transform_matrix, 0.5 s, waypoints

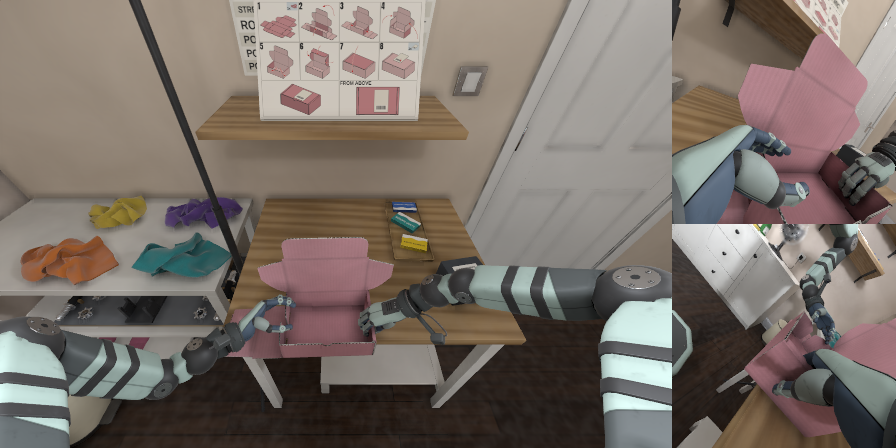R 441 -101 810, 0 13 -99, -3 99 13, 4, tips 13 45 103, 18 61 105, 3 62 104, -11 62 102. L 451 115 868, 1 -98 -20, -100 0 -6, 44, tips 12 -14 104, 17 -67 107, 5 -75 105, -5 -85 102. Base. Head 0 42. Camera 138 0 1456, 74 0 -67, 0 -100 0
right matrix: -1.000 -0.027 -0.005 0.441 -0.027 0.991 0.134 -0.101 0.001 0.134 -0.991 0.810; gripper: 0.004; thumb: 0.013 0.045 0.103; index: 0.018 0.061 0.105; middle: 0.003 0.062 0.104; ring: -0.011 0.062 0.102
left matrix: -0.055 -0.998 0.013 0.451 -0.202 -0.002 -0.979 0.115 0.978 -0.056 -0.201 0.868; gripper: 0.044; thumb: 0.012 -0.014 0.104; index: 0.017 -0.067 0.107; middle: 0.005 -0.075 0.105; ring: -0.005 -0.085 0.102
base: 0.000 0.000 0.000
head: 0.002 0.732

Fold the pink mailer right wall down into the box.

right matrix: -1.000 -0.015 0.002 0.441 -0.015 0.995 0.098 -0.100 -0.003 0.098 -0.995 0.790; gripper: 0.000; thumb: 0.014 0.058 0.097; index: 0.017 0.056 0.104; middle: 0.004 0.062 0.105; ring: -0.010 0.060 0.102
left matrix: -0.039 -0.999 0.009 0.450 -0.201 -0.001 -0.979 0.115 0.979 -0.040 -0.201 0.865; index: 0.017 -0.066 0.107; middle: 0.004 -0.076 0.105; ring: -0.007 -0.083 0.102
